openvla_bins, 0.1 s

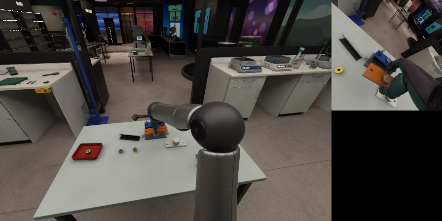R -60 113 791, 7 83 56, -15 -54 83, 40, tips 15 19 124, 24 74 125, 6 75 125, -10 43 55, -22 41 51. Base. Camera 672, 0 -84 -54

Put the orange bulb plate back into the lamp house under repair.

126 117 141 128 128 131 68 128 128 128 128 128 128 128 128 128 128 128 128 128 128 128 128 128 128
